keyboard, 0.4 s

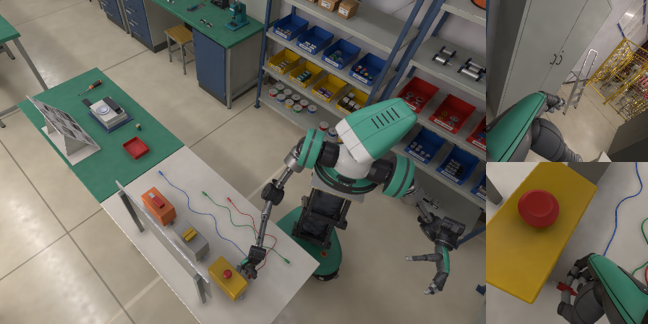R 113 1520 407, 30 81 -50, -57 57 59, 1, tips 18 35 106, 20 56 108, 6 45 62, -10 43 56, -22 42 51. L 674 1074 302, -87 41 -27, -33 -9 94, 96, tips 15 12 123, 21 -106 124, 4 -106 125, -13 -107 122, -28 -104 102. Base. Camera 1566, 4 81 58, 100 -5 0

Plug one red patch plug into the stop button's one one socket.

R> a4 f1 k1 x1 thumb 0 -1 1 index 0 1 0
